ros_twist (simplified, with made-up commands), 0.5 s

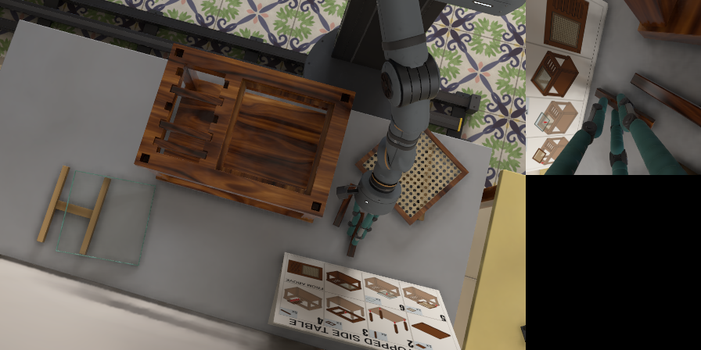R 629 48 24, 62 -1 -79, -41 -86 -31, 21. Base. Camera 735 -178 1350, -15 -4 -99, -27 96 0

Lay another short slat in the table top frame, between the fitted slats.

twist: {linear: {x: -0.002, y: 0.000, z: 0.034}, angular: {x: 0.00, y: 0.00, z: 0.00}}
gripper: {position: 0.000}
cmd_vel: {linear: {x: 0.000, y: 0.000}, angular: {z: 0.000}}
